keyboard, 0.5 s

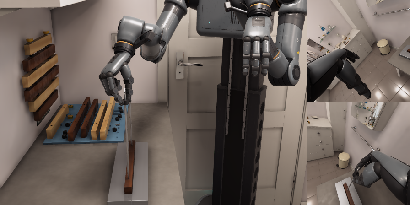R -93 310 920, 24 95 -22, -75 4 -66, 5, tips 17 30 124, 25 60 125, 6 44 67, -13 41 59. L 263 217 918, 0 100 0, 23 0 97, 96, tips 17 13 122, 29 -106 123, 6 -107 125, -18 -107 121. Camera 627, -1 33 94, 100 2 0

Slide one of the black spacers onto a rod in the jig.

R> a1 f102 k2 l3 x5
